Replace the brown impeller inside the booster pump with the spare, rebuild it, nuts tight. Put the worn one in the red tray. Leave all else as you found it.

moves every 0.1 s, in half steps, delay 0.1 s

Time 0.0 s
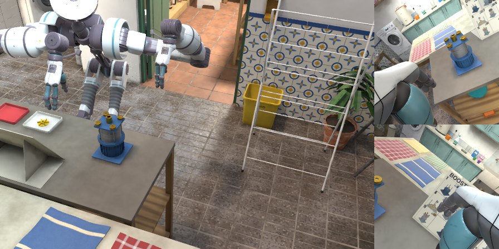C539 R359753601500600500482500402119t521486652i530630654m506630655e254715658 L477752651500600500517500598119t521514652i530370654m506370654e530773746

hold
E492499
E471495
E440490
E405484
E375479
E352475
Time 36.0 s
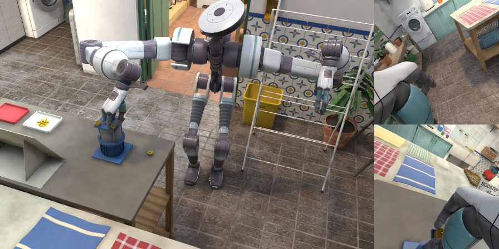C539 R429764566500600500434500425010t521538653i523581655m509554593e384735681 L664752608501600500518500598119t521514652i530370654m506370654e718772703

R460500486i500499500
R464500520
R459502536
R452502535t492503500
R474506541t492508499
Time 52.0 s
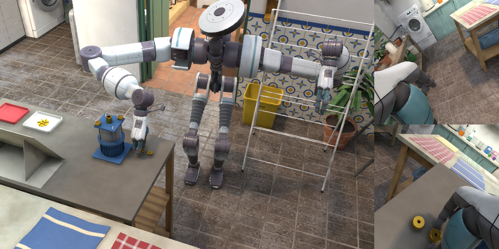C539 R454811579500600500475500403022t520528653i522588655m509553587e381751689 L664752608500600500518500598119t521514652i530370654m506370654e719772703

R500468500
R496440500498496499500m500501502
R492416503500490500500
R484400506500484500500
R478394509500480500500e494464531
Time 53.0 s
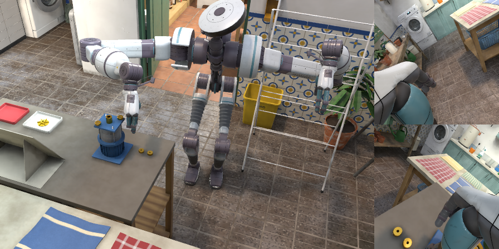C539 R446774582500600499497499400023t521528653i523588655m508555593e379741700 L664752608500600500518500598119t521514652i530370654m506370654e718772703

R460414514502472501500
R467434513500474500500e499484517 Le500498500
R473462509501478498500
R484488506501486498500
R493512501500492500500
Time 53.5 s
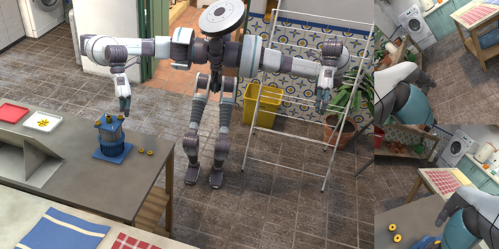C539 R437755586500600499520499402023t521528653i523588655m508555593e378738705 L664752608500600500518500598119t521514652i530370654m506370654e719772703

R498518499
R500512500
hold
hold
hold
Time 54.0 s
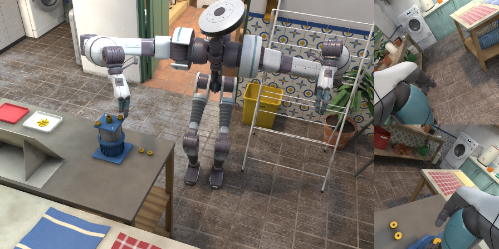C539 R436757586500600499523499403023t521528653i523588655m508555593e378739706 L664752608500600500518500598119t521514652i530370654m506370654e719772703

R499516497t500502500i500499500
R498528495t500505500i500496500
R498534495
R500528496t500505500i500496500
R502518486t500504500i500496500
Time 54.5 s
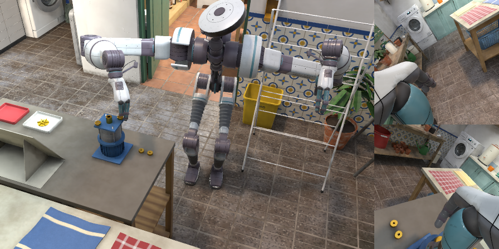C539 R436762585500600500523500403017t522533653i523585655m508555593e378740707 L664752608500600500518500598119t521514652i530370654m506370654e719772703

R499506473t500504500i500496500
R482500478t500499500i500498500
R460500490t499504499i500497499m500500499
R446500488500500500500t497511497i501493498m500500496
R442502481t494517496i502488497
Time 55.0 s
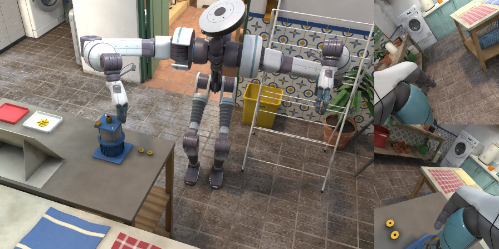C539 R433763582500600500523500403016t531531654i523580654m508555592e378741705 L665752608500600500518500598119t521514652i530370654m506370654e719772703

R449504505m500500496
R471510533t494517496i500497499m500500496
R509506537t498504499i499503501m500500496
R539496521t499499501i499503501m500500496
R555496515t499500501i500498500m500500496e501492494 Le500498500
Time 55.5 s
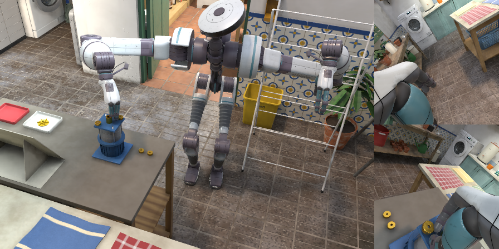C539 R426764586500600499523499403001t522545651i523578654m509555585e378742712 L664751608501600500518500598119t521514652i530370654m506370654e718772703

R558502517t500502500i501489498
R545500493t503504499i502487497m500501497
R525500461t502502499i501492498m500501497
R490500460t500492502i499505502m500497508
R461504479t499491502i499507502m500499512
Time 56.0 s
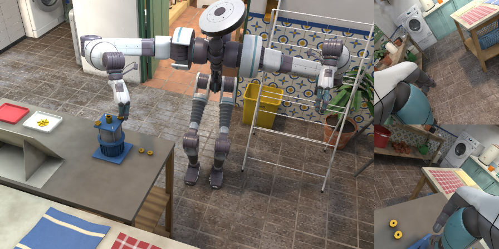C539 R436763583500600500523500403000t524544652i524573653m509556580e378740706 L664751609500600499518500598119t521514652i530370654m506370654e719772703

R500502500t494492502
Rt490492502
Rt489492501
Rt495498500
Rt493498500
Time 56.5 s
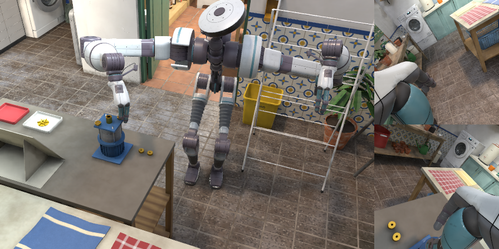C539 R436763582500600500523500403011t524535654i523579655m509554593e378741704 L664752608500600500518500598119t521514652i530370654m506370654e719772703

R494500499t493500500
R467502491
R430504480t494501499
R420504500t490502499
R434508531t484509498
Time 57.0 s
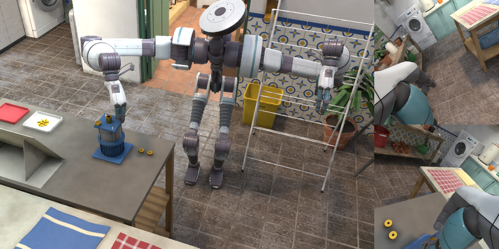C539 R430762581500600500523500403023t531524655i523579655m509555593e378741704 L665752609500600499518501598119t521514652i530370654m506370654e719772703

R484512539t491512497
R528500524t502504499
R553496514t505501500
R557498516
R545500499i501492499e500492482
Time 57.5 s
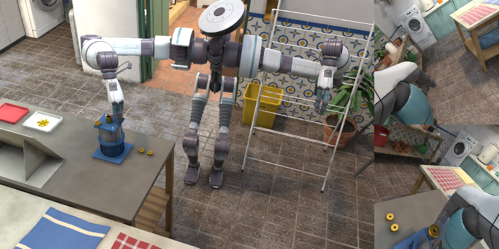C539 R431764586500600499523499403012t520538653i522586656m509555593e378742711 L664752608500600500518500598119t521514652i530370654m506370654e718772703

R527500466i501491499e504488453
R499498455i500497499
R471502473i500501500
R450502485
R442504481t493508499
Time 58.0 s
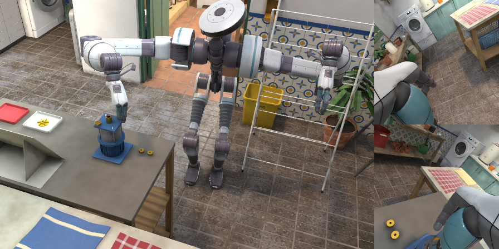C539 R433763582500600500523500403016t530530654i523578655m509555593e378740705 L665752608500600500518500598119t521514652i530370654m506370654e719772703

R449506496t492512498
R467506528500498500500t493515497
R499500544t498506499
R530496530t500499500
R549498514
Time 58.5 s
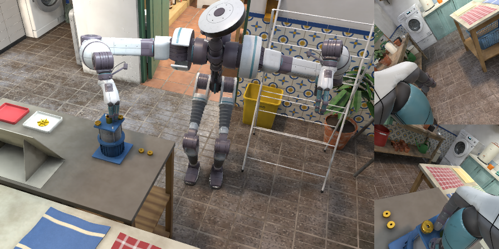C539 R426764586500600500524500403007t520540653i523580655m509555593e378742711 L664752608500600500518500598119t521514652i530370654m506370654e719772703

R553502514
R545502499i501492498
R531498468t500499500i501491498e504494455
R500498458e504492460
R470502475i500500501
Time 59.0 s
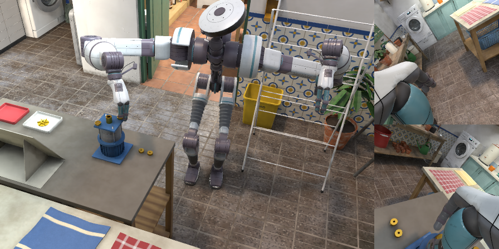C539 R436763584500600500524500403010t522536653i523578654m509555593e378741707 L664751609500600499518500598119t521514652i530370654m506370654e719772703

R450504485
R441504481t493506499
R447506495t492510499i500501500
R466506530t492515498
R499502544t497506499
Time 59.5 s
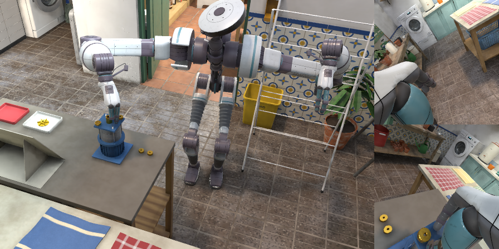C539 R425764581500600501524501403010t522536654i523579655m509555593e378741706 L664752608501600500518500598119t521514652i530370654m506370654e719772703

R530496530t499500500
R549498512t502497500
R555502515i501496499
R545502499i501492498
R529498467i501491498e504492455
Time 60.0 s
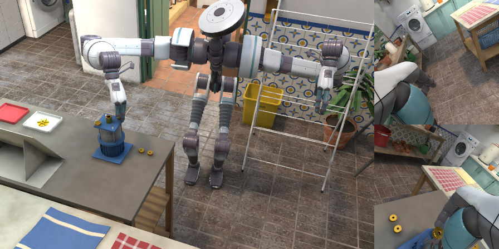C539 R433764587500600500524500403012t521537653i523584656m509555593e378742710 L664752607500600500518500598119t521514652i530370654m506370654e719772703

R501498456e503494461
R470502475i500500501e500494491
R450502485i500502501
R441502481t493507499
R449504496t492512498
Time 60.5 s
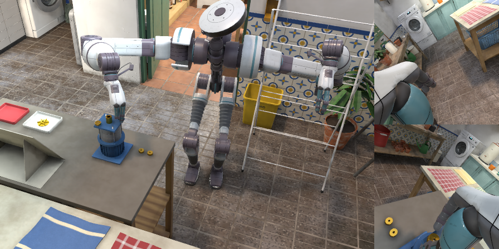C539 R430763582500600501524501403020t528526655i523579655m509555593e378740706 L665752608500600500518500598119t521514652i530370654m506370654e719772703

R466504530t494515498
R485500546t498505499
R495498533t500499500
hold
hold
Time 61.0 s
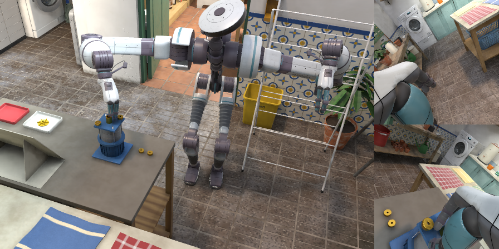C539 R424763587500600500524500403008t520539653i524579655m509555593e378742713 L664751609500600499518500598119t521514652i530370654m506370654e719772703

R500502496
hold
hold
R501496503
hold
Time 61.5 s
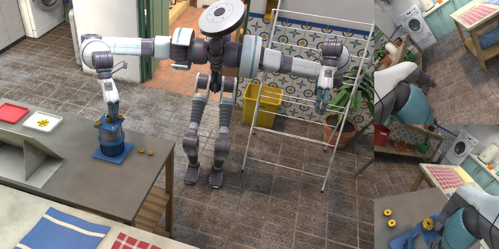C539 R424764587500600500524500403009t521538653i524579655m509555593e378742713 L664752608500600500518500598119t521514652i530370654m506370654e719772703

hold
hold
R523500498
R543500498
R554500508
R554500517i501495499
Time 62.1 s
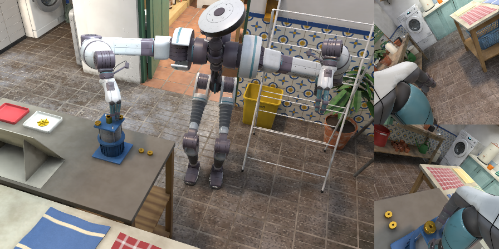C539 R427763586500600500523500403012t521538653i522584656m509555593e378741711 L664751608501600500518500598119t521514652i530370654m506370654e719772703

R541500493i501492498
R522500462i501491498
R489502457i500498499
R464504478i500501500
R444502487e498498514
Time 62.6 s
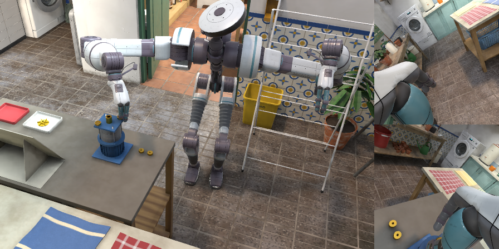C539 R435763582500600500524500403012t525533654i524577654m509555593e378741704 L664752608500600500518500598119t521514652i530370654m506370654e719772703

R442504483t492506499e498494510
R451506505
R474508536t493513498
R510500540t498504499
R538496522t499500500
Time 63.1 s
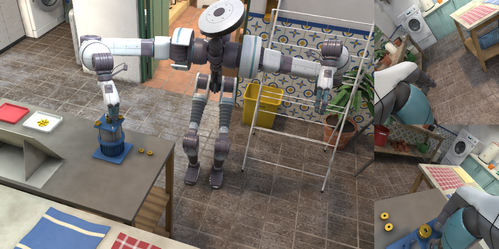C539 R425764584500600501524501403009t521538653i524579654m509555593e378741710 L664752607501600500518500598119t521514652i530370654m506370654e719772703

R551498513t502498500
R553502514
R540500490t501499500i501491499
R523498462i501491499
R490500460i500498500
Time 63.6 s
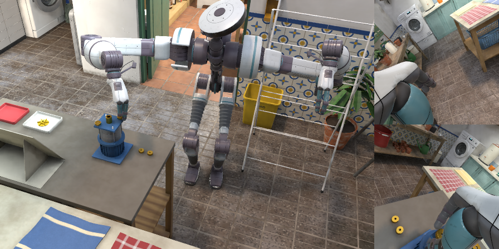C539 R435763587499600500524500403009t521538653i523580655m509555593e378741709 L664752608500600500518500598119t521514652i530370654m506370654e719772703

R464504478i500501500
R445504485
R442504483t492505499
R451506505t492510498
R472508535t492513497
